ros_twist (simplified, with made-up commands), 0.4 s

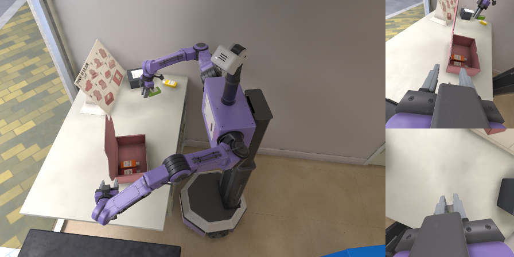R 439 -409 116, 24 10 -97, 37 -93 0, 19. L 629 224 205, -2 -86 -50, -100 2 0, 50. Base. Camera 409 857 1394, -14 -60 -79, -98 17 5

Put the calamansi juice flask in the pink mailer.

right_twist: {linear: {x: 0.028, y: 0.074, z: 0.018}, angular: {x: 0.00, y: 0.00, z: -0.09}}
right_gripper: {position: 0.010}
left_twist: {linear: {x: 0.000, y: 0.000, z: 0.000}, angular: {x: 0.00, y: 0.00, z: 0.00}}
left_gripper: {position: 0.050}
cmd_vel: {linear: {x: 0.000, y: 0.000}, angular: {z: 0.000}}
